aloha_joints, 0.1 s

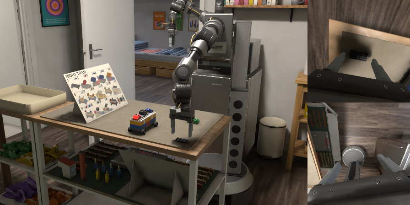R joints 118 35 -99 132 -80 22 -172, 404 -216 351, 0 0 -100, 0 -100 0, 110. L joints 74 89 -134 54 -36 30 -36, 169 832 57, 0 0 -100, 96 -28 0, 79. Torso joints 823. Base. Camera -14 2231 637, 21 -93 -29, -97 -22 0
[1.300, 1.553, -2.333, 0.948, -0.636, 0.522, -0.622, 0.71, 2.057, 0.612, -1.724, 2.310, -1.395, 0.379, -3.010, 1.00, 0.823, 0.000, 0.000, 0.000]

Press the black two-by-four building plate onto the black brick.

[1.288, 1.552, -2.339, 0.951, -0.607, 0.526, -0.604, 0.71, 2.057, 0.612, -1.724, 2.310, -1.395, 0.380, -3.009, 1.00, 0.823, 0.000, 0.000, 0.000]
